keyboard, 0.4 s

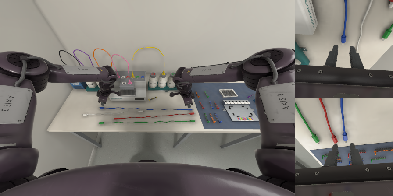R 298 589 401, 43 90 -1, 3 -1 100, 26. L -325 589 418, -42 91 1, -3 0 -100, 26. Base. Head 0 52. Camera 674, 0 79 61, 100 0 0

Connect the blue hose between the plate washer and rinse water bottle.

R> d9 f15 w2 L> a10 f15 w2
